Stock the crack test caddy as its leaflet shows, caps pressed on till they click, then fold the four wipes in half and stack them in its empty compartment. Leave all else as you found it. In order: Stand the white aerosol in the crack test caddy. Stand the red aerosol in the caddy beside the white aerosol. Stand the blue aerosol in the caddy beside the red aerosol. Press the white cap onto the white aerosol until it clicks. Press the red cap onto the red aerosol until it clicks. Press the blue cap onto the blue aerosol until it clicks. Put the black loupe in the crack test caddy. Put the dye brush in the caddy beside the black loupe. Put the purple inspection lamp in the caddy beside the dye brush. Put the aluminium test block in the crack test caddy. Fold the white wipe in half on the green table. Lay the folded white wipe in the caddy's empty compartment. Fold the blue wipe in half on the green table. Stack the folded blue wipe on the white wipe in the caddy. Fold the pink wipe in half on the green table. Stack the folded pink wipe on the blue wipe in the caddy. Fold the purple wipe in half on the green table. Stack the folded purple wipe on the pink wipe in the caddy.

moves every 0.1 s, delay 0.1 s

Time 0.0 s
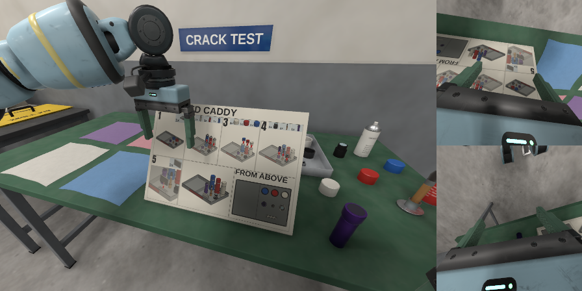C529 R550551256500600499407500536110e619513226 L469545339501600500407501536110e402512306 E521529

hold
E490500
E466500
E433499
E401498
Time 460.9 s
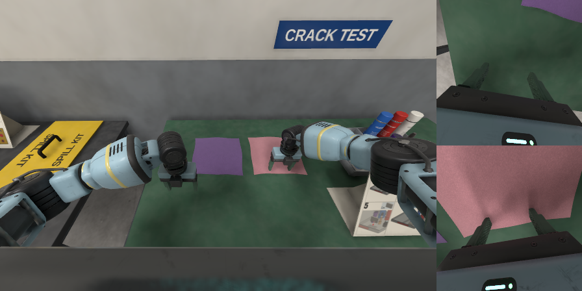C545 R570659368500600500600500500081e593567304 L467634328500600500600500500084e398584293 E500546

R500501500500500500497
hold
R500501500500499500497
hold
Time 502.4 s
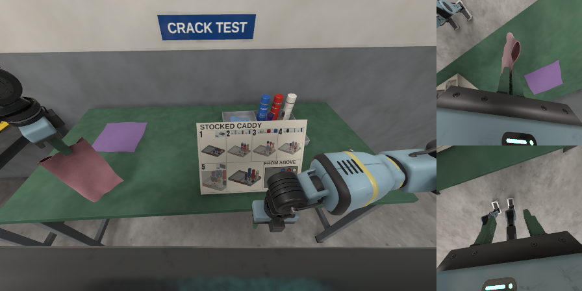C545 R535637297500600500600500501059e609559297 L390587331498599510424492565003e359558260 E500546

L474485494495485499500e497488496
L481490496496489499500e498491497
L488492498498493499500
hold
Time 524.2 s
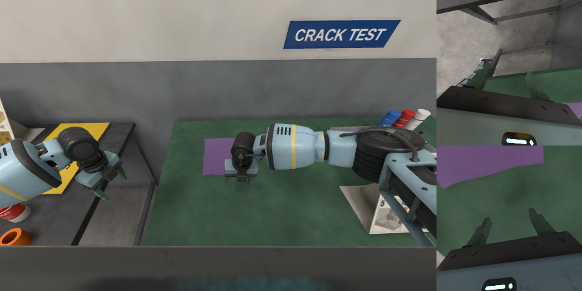C545 R517645339500600500600500502080e584563308 L410628326500600500537500593074e363571263 E500546

R491503520 L521506505500519499500
R492504520500500500504 L521506505500519500504
R492504519 L521505505500519500500e510504514
R493504519 L521504505500519500500
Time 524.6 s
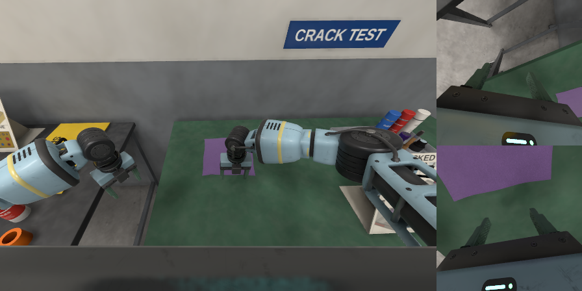C545 R514646348500600499600500502084e576565310 L419631328500600500562500579078e368575269 E500546

R494504517 L521505505500519500500
R495505515 L521506504500519500500
R496505513 L521505505500519500500
R497505512 L521505505500520500504
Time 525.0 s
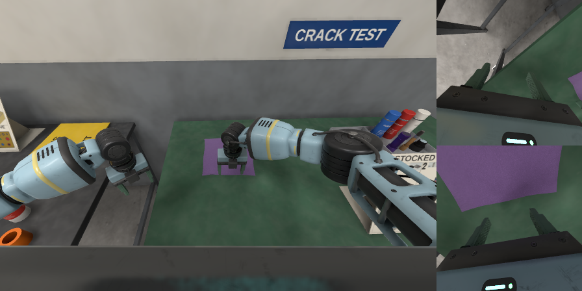C545 R511648355500600499600500502084e569567310 L428633330500600500582500558078e373577275 E500546

R498506512 L521505505500520500500
R499506512 L521505505500519500500
R500507512 L521505505500519500500
R500507511 L521504505500519499500
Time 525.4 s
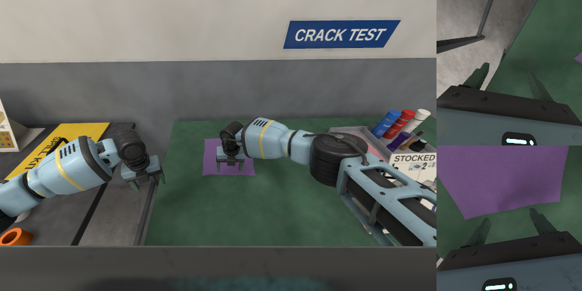C545 R510650360500600499600500502084e563569310 L436635332500600500594500535082e379580281 E500546

R499507510 L519504504500517499500
R500506509 L516504503500515500503
R500504507 L512503503500511500500
R500503505 L508502502500507500500
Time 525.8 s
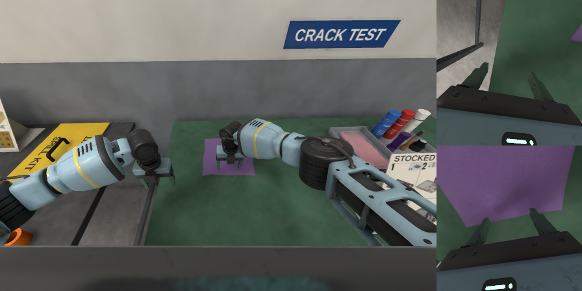C545 R510654365500600499600500502084e557571309 L445637334500600500600500507085e384581285 E500546

L504501501500504500500
hold
hold
R500505502
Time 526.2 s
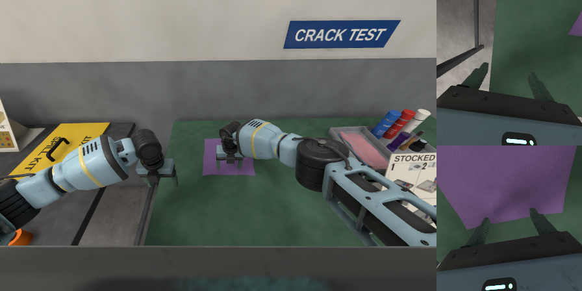C545 R510654366500600500600500502084e555572309 L447637334500600500600500502085e386581287 E500546

R500510503
R499512502 L500500500
R499510502
R499508501
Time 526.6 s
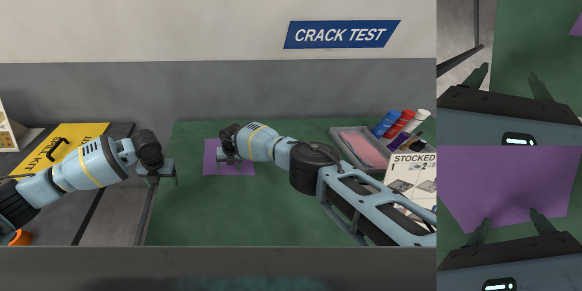C545 R510658366500600500600500502084e551574308 L447637334500600500600500502085e386581286 E500546

R500506500
R500504500
hold
hold
